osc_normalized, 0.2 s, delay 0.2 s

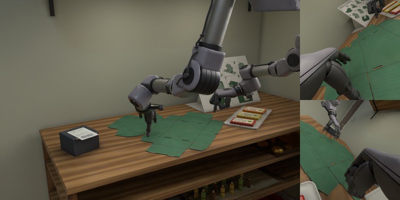R 494 -99 55, 25 37 -89, 40 80 44, 0, tips 23 42 81, 20 45 124, 5 44 74, -11 40 66, -27 37 60. L 457 282 51, 15 -10 -98, -78 60 -18, 96, tips 15 13 123, 26 -105 124, 5 -106 125, -16 -106 122, -40 -102 103. Base. Camera -661 849 525, 86 -44 -27, -46 -89 -3

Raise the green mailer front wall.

[0.002, -0.002, -0.098, 0.000, 0.000, 0.000, 1.00, -0.006, 0.011, -0.002, 0.000, 0.000, 0.000, 0.000, 0.000, 0.000, 0.000, 0.000, 0.000, 0.000, 0.000, 0.000, -0.005, -0.001, -0.089, -0.006, -0.009, 0.010, -1.00, 0.000, 0.000, 0.000, 0.000, 0.000, 0.000, 0.000, 0.000, 0.000, 0.000, 0.000, 0.000, 0.000, 0.000, 0.000, 0.000, 0.000, 0.000]
